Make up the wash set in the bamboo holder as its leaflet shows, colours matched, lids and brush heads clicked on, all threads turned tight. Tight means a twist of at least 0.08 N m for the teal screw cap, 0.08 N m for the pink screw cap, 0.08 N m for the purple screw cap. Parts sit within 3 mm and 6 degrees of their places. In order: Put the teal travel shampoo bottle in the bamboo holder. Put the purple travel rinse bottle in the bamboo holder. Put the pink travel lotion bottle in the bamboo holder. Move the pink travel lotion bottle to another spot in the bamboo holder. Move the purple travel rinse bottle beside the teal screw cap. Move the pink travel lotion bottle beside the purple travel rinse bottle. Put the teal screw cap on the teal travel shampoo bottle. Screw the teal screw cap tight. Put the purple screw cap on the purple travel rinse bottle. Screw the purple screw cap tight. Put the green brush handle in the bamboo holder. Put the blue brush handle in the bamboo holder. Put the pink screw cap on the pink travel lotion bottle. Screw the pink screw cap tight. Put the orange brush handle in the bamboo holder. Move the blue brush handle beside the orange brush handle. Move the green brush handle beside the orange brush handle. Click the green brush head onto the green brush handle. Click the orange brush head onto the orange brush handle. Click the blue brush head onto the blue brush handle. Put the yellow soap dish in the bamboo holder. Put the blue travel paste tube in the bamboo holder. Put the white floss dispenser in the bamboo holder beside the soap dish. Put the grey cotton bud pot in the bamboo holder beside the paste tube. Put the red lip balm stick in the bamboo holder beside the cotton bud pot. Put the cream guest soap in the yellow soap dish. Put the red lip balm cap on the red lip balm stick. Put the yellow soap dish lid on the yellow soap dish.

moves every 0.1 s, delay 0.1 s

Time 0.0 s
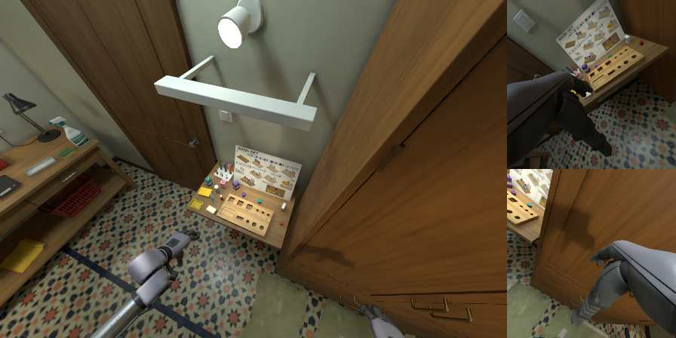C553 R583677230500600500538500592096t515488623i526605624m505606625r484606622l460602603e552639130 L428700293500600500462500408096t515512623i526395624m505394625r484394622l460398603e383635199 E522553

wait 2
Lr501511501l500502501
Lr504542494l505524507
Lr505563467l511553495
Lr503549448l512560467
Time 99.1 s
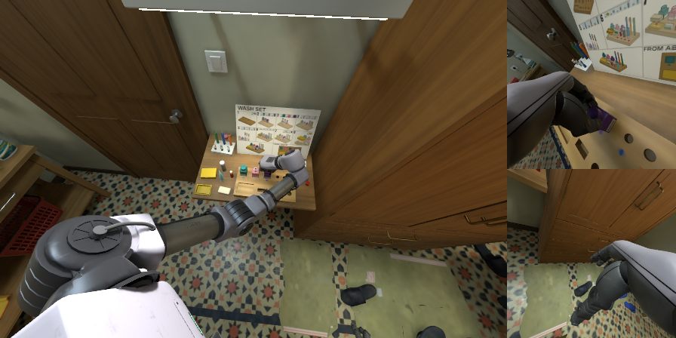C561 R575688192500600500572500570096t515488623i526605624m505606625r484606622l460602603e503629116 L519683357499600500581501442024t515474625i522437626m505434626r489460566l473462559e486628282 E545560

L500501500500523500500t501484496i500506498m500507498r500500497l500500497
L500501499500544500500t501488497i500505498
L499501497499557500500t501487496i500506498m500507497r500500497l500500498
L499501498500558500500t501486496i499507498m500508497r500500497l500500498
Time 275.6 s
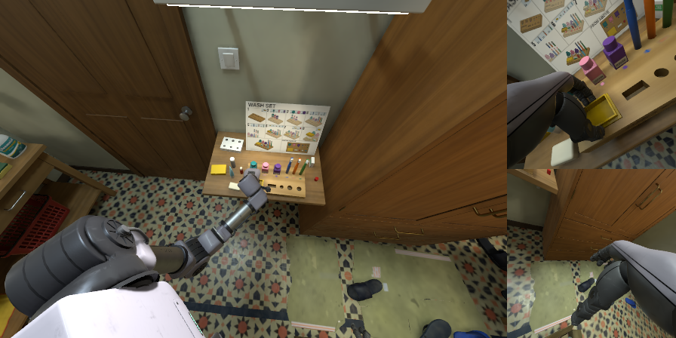C560 R578693193500600500571500570096t515488623i526605624m505606625r484606622l460602603e506634117 L504702346501600500486500401050t515487624i523422625m505421625r488457556l472460551e451654257 E545560

Lt500504500m500495500r500503506l500501504
Li500498500r500502507l500501505
L500498500t500496500i500502500m500502500r500501506l500502505
L500489500500503500500t500493500i499506500m500505500
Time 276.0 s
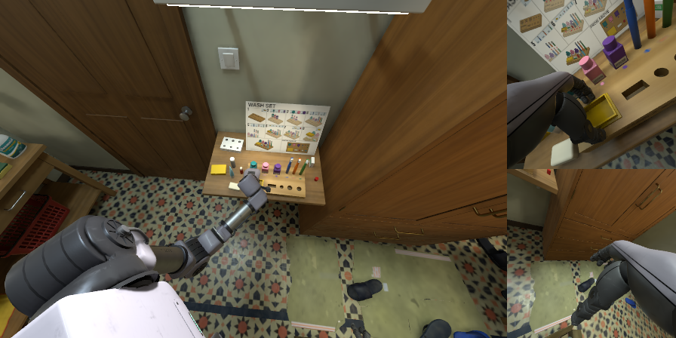C560 R578693193500600500571500570096t515488623i526605624m505606625r484606622l460602603e506634117 L504702346501600500486500401062t515492624i524416625m505414625r489460562l473461555e451654257 E545560

L498478501500509500500t500490500i499509500m500508500
L489469505500520500500t500489500i499511500m500510500l500500501
L478466510500529500500t500490500i499511500m500511500
L468468515500535500500t500491500i500504500m500511500
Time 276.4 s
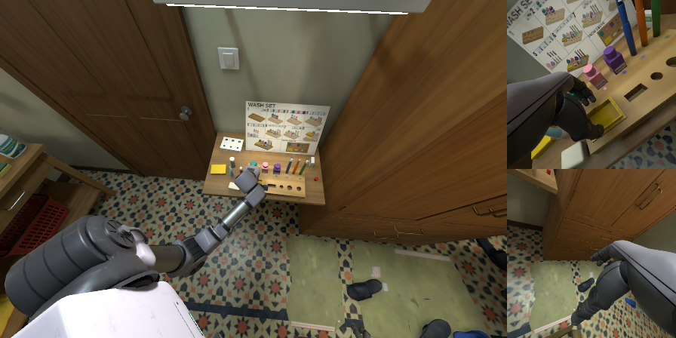C560 R578692193500600500571500570096t515488623i526605624m505606625r484606622l460602603e506634117 L502694347501600500473500404043t515482624i523425625m505423625r489460566l473463559e447654258 E545560

L462473519500538501500t500498500i500504500m500504500
L458479520500539501500t500497500i500503500m500504500
L457484520499538500500i500502500m500501500
L459488518499535499500t501493498i500503499m500504499r500500498l500500498
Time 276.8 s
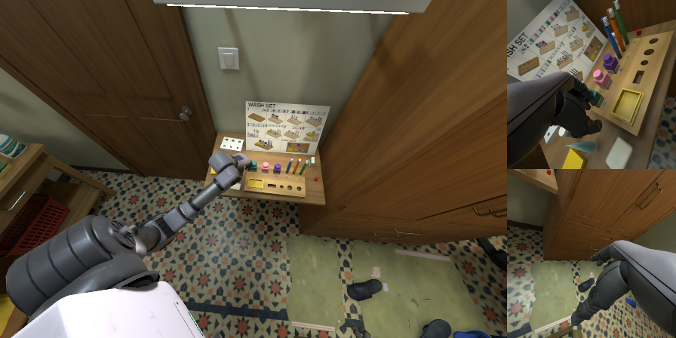C560 R578693194500600500571500570096t515488623i526605624m505606625r484606622l460602603e506633117 L488683354499600501428500430028t515475624i522432625m505432625r489460566l473463559e417647277 E545560

L464491517499530499500t500499500i500501500m500501500r500500501l500500501
L474498513499522499500t500498500i500501500m500501500r500500499l500499500
L485505508499514499500t500503501i500499501m500499501r500500501l500500501
L493507503499507499500t500501500
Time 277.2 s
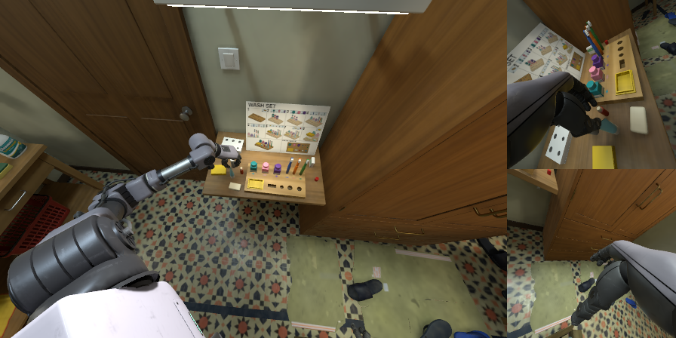C560 R578691196500600500571500570096t515488623i526605624m505606625r484606622l460602603e507631118 L472677361499600501406500466023t515472624i522434625m505434625r489460566l473462560e393624297 E545560

L497504502500503500500
L498501501
hold
hold
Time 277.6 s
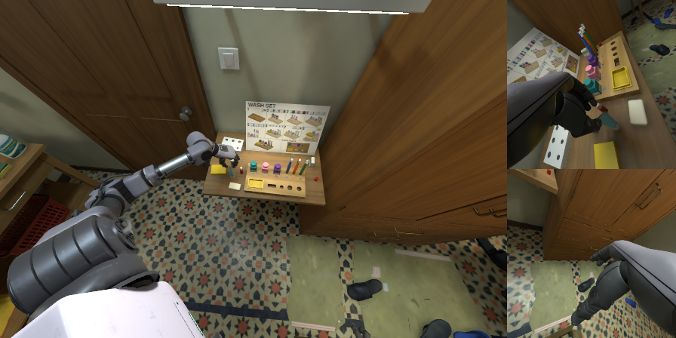C560 R578690195500600500571500570096t515488623i526605624m505606625r484606622l460602603e506631119 L470679362500600501404500472024t515472624i522433626m505433626r489460566l473462560e392622298 E545560

hold
hold
L501508500499499500500
L501515500
L501520500
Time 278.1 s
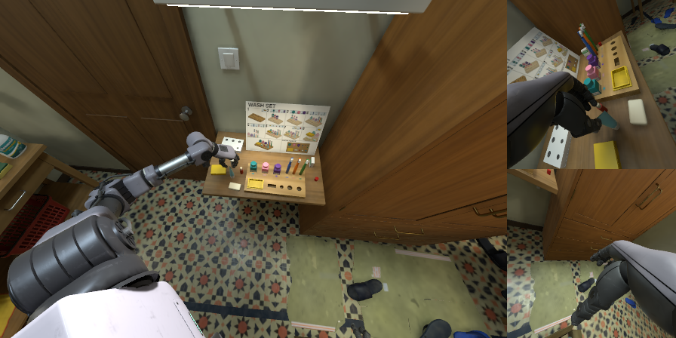C560 R578690195500600500571500570096t515488623i526605624m505606625r484606622l460602603e506632119 L470680362500600500404500472024t515473624i522433626m505433626r489460566l473462560e392623298 E545560

L500521500
L500520500
L500516500i500503500m500502500
L500510501t500496501i499506500m500506500
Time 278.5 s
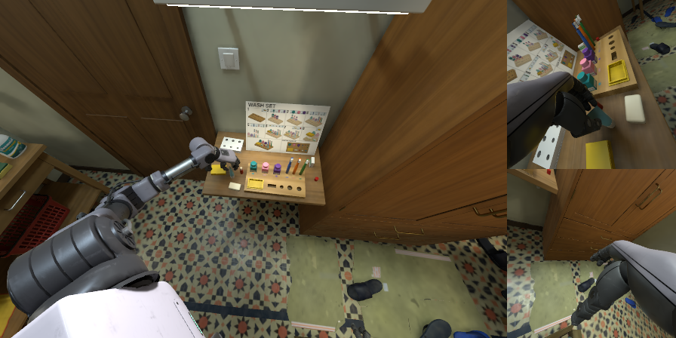C560 R578693193500600500571500570096t515488623i526605624m505606625r484606622l460602603e506634117 L472691361500600499404500472024t515473624i522433626m505433626r489460566l473462560e398631294 E545560

L500506500i499506500
Lt500496500i499507499m500506499
Lt500494500i499507500m500506500
Lt500494500i499506500m500505500
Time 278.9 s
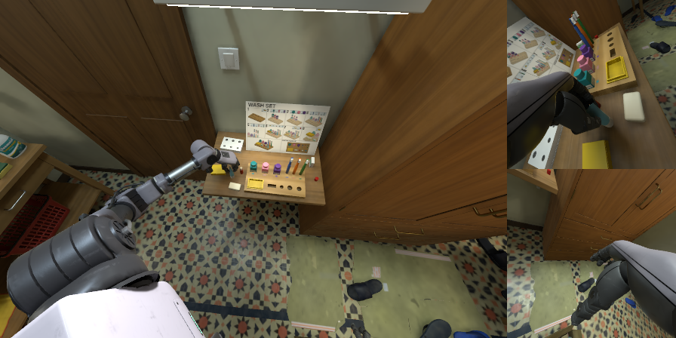C560 R578693193500600500571500570096t515488623i526605624m505606625r484606622l460602603e506634117 L472694361500600500404500472014t515469625i522440626m505440625r489460566l473462560e400632293 E545560

Lt500499500i500500499m500505500
Li500499499
Lt501491497i499506498r500500499l500500499
Lt501485496i499509499m500503498r500500497l500500498
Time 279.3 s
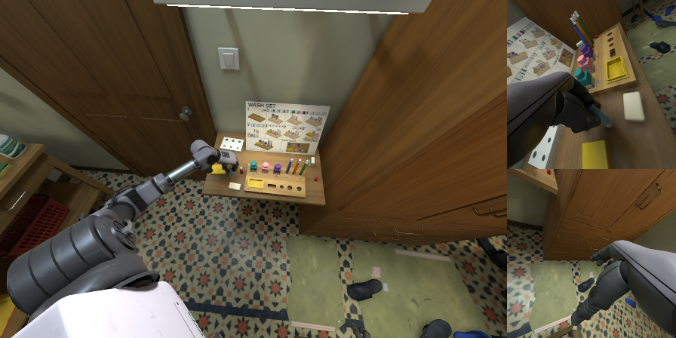C560 R578693193500600500571500570096t515488623i526605624m505606625r484606622l460602603e506634117 L472694361500600500404500472011t515469625i521442625m505444626r489460566l473462560e400632293 E545560

Lt502482495i499510498m500505497l500500497
Lt502483495m500506497r500500497
Lt502484495r500500497l500500498
L500495500500499500500l500500498
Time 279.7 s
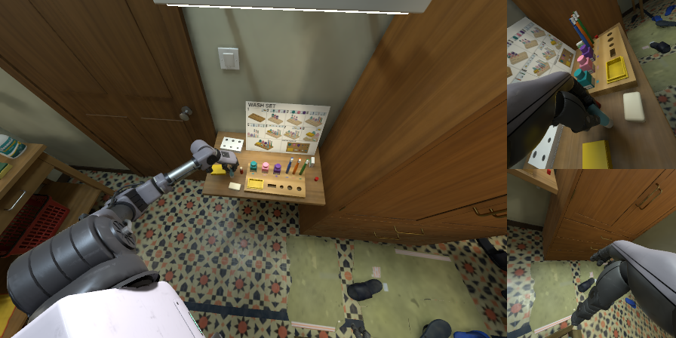C560 R578693193500600500571500570096t515488623i526605624m505606625r484606622l460602603e506634117 L472694361500600500404500472008t514466625i521443626m505444626r489460563l473462557e400632293 E545560

L500486498500496500500r500500497l500500498
L501477490500491500500
L504471476500484500500t503485495i499510496r500499497l500499498
L507474461500479500500
